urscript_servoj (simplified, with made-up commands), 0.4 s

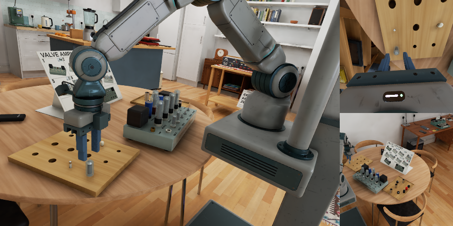R joints -57 48 9 86 -9 46 50, 326 521 822, 0 0 -100, 33 -94 0, 37. Torso joints 484. Base. Camera -99 772 1128, 56 -75 -35, -77 -63 13
servoj([-0.9933, 0.8415, 0.1590, 1.5053, -0.1638, 0.8090, 0.8781])
rq_move(168)
set_torso([0.484])
set_base([0.000, 0.000, 0.0000])

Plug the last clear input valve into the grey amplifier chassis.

servoj([-0.9944, 0.8616, 0.1552, 1.5094, -0.1667, 0.7838, 0.8789])
set_base([0.000, 0.000, 0.0002])
